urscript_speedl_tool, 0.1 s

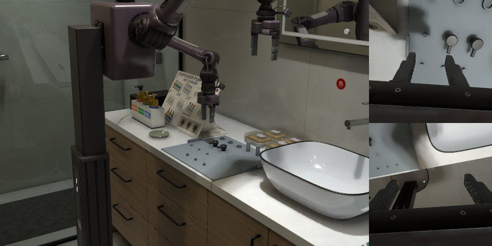R 284 248 1656, 0 100 0, 44 0 -90, 110. L 111 615 2088, 0 100 0, 57 0 -82, 48. Base. Camera 746, 0 29 96, 100 0 0

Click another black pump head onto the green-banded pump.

speedl(in_tool([0.000, 0.000, 0.000, 0.00, 0.00, 0.00]), a=5) # right
rq_move(0) # right
speedl(in_tool([0.008, 0.142, 0.162, 0.00, 0.00, 0.00]), a=5) # left
rq_move(143) # left
set_base([0.000, 0.000, 0.00])
